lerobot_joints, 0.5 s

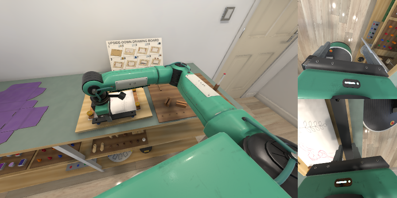R joints 85 14 -83 107 -93 97 10, 472 40 59, 0 0 -100, -99 15 0, 29. L joints 98 130 -93 128 -92 95 -103, 200 603 44, 0 -1 -100, 98 -19 0, 110. Torso joints 494. Base. Head -23 46. Camera 127 -29 487, 64 -28 -72, -39 -92 0
{"right_j1.pos": 85.1, "right_j2.pos": 14.3, "right_j3.pos": -82.7, "right_j4.pos": 106.6, "right_j5.pos": -92.9, "right_j6.pos": 97.0, "right_j7.pos": 10.4, "right_grip.pos": 26, "left_j1.pos": 98.1, "left_j2.pos": 130.1, "left_j3.pos": -93.3, "left_j4.pos": 127.7, "left_j5.pos": -91.6, "left_j6.pos": 95.4, "left_j7.pos": -103.2, "left_grip.pos": 100, "t1.pos": 494.1, "forward.pos": 0.0, "left.pos": 0.0, "turn_left.pos": 0.0, "pan.pos": -23.1, "tilt.pos": 45.7}

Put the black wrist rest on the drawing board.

{"right_j1.pos": 84.2, "right_j2.pos": 14.4, "right_j3.pos": -83.5, "right_j4.pos": 106.7, "right_j5.pos": -94.0, "right_j6.pos": 96.3, "right_j7.pos": 10.4, "right_grip.pos": 18, "left_j1.pos": 98.1, "left_j2.pos": 130.1, "left_j3.pos": -93.3, "left_j4.pos": 127.7, "left_j5.pos": -91.6, "left_j6.pos": 95.4, "left_j7.pos": -103.2, "left_grip.pos": 100, "t1.pos": 494.2, "forward.pos": 0.0, "left.pos": 0.0, "turn_left.pos": 0.0, "pan.pos": -23.1, "tilt.pos": 45.7}
